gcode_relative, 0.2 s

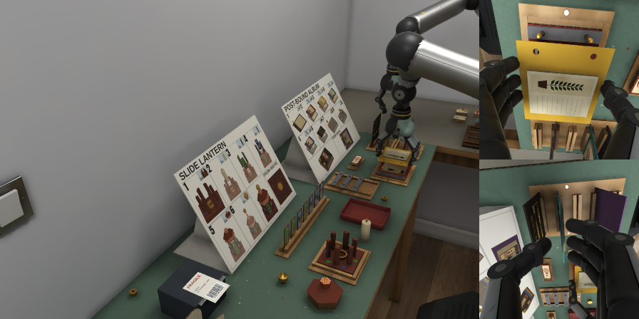R 520 -237 154, 0 0 -100, -100 1 0, 18, tips 0 -19 145, 23 17 146, 0 17 147, -23 17 147. L 440 -43 68, -3 1 -100, 100 -1 -3, 96, tips 0 60 145, 23 -53 146, 0 -53 147, -23 -53 147. Base. Camera 214 1349 785, 47 -75 -47, -86 -51 -5

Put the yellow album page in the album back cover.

T1 G91 G1 X0.6 Y5.3 Z-15.8 A0.0 B0.0 C0.0 S18.8
T2 G91 G1 X-1.1 Y9.9 Z-5.9 A0.0 B0.0 C0.0 S80.8
